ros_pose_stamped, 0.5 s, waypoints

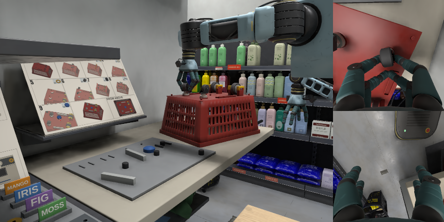R 334 -302 46, 0 0 -100, 0 100 0, 112, tips 19 -66 131, 19 66 131, -19 66 131, -19 -66 131. L 576 193 214, 0 0 -100, 95 32 0, 19, tips 19 17 131, 19 -19 131, -19 -5 126, -19 5 127. Base. Camera -363 887 303, 84 -51 -17, -52 -85 0
right_pose: {position: {x: 0.3340, y: -0.3016, z: 0.0463}, orientation: {x: 0.000, y: -1.000, z: 0.000, w: 0.001}}
right_gripper: {position: 0.1117}
right_thumb: {thumb_x: 0.0186, thumb_y: -0.0658, thumb_z: 0.1312}
right_index: {index_x: 0.0186, index_y: 0.0657, index_z: 0.1312}
right_middle: {middle_x: -0.0186, middle_y: 0.0657, middle_z: 0.1312}
right_ring: {ring_x: -0.0186, ring_y: -0.0657, ring_z: 0.1312}
left_pose: {position: {x: 0.5756, y: 0.1925, z: 0.2143}, orientation: {x: -0.583, y: -0.813, z: -0.001, w: 0.001}}
left_gripper: {position: 0.0190}
left_thumb: {thumb_x: 0.0188, thumb_y: 0.0167, thumb_z: 0.1305}
left_index: {index_x: 0.0186, index_y: -0.0186, index_z: 0.1306}
left_middle: {middle_x: -0.0186, middle_y: -0.0050, middle_z: 0.1264}
left_ring: {ring_x: -0.0186, ring_y: 0.0047, ring_z: 0.1266}
base: {forward: 0.0000, left: 0.0000, turn_left: 0.000}

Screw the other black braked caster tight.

right_pose: {position: {x: 0.3338, y: -0.3017, z: 0.0464}, orientation: {x: 0.000, y: -1.000, z: -0.001, w: 0.001}}
left_pose: {position: {x: 0.5553, y: 0.1970, z: 0.2146}, orientation: {x: -0.928, y: -0.372, z: -0.001, w: 0.000}}
left_gripper: {position: 0.0044}
left_thumb: {thumb_x: 0.0187, thumb_y: -0.0132, thumb_z: 0.1133}
left_index: {index_x: 0.0186, index_y: 0.0234, index_z: 0.1029}
left_middle: {middle_x: -0.0186, middle_y: 0.0222, middle_z: 0.1059}
left_ring: {ring_x: -0.0186, ring_y: -0.0225, ring_z: 0.1061}
base: {forward: 0.0001, left: 0.0001, turn_left: 0.000}
